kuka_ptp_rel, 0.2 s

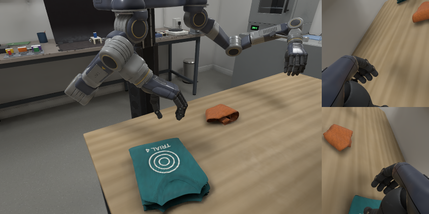R joints 95 51 -65 112 87 -91 -38, 372 -317 939, 6 7 -100, 69 72 10, 40, tips 15 19 125, 21 74 125, 4 74 125, -12 74 122, -28 77 109. L joints 57 60 -41 61 84 -98 -71, 530 373 928, 8 -16 -98, -45 87 -18, 60, tips 15 -9 125, 21 -84 125, 4 -84 125, -12 -85 121, -28 -87 110. Torso joints 538. Base. Camera 719 -700 1255, -61 62 -49, 72 70 -2

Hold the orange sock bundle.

R: PTP_REL {A1 0.24, A2 -0.06, A3 0.04, A4 0.21, A5 0.09, A6 -0.10, A7 -0.03}
R: GRIP(40.6)
L: PTP_REL {A1 0.18, A2 -0.10, A3 0.03, A4 0.36, A5 0.03, A6 -0.10, A7 0.12}
L: GRIP(60.6)
SET_base({forward -3.3, left 1.6, turn_left -0.62})
